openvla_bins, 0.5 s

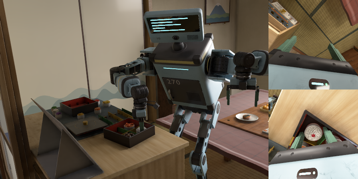R 40 212 1418, 6 96 27, 3 27 -96, 66. L 513 65 1269, 6 96 26, 92 4 -38, 110. Base. Camera 613, -6 -96 -26

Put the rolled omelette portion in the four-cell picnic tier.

116 73 133 128 128 128 162 128 128 128 128 128 128 255 128 128 128
